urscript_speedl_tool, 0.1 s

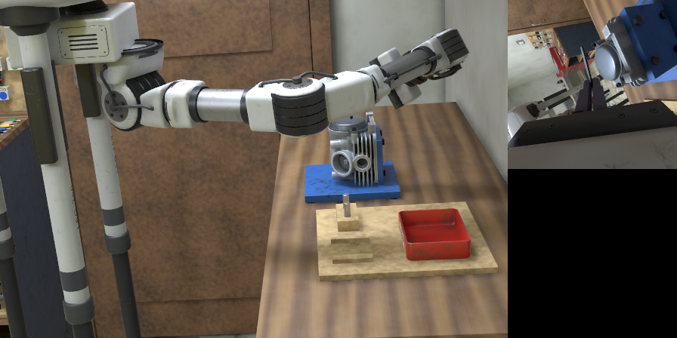R 185 453 1723, -73 50 46, 43 87 -26, 5. Base. Camera 657, -3 32 95, 100 8 0

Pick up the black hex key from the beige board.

speedl(in_tool([0.004, 0.003, 0.006, 0.03, -0.01, 0.02]), a=5)
rq_move(241)
set_base([0.000, 0.000, 0.00])
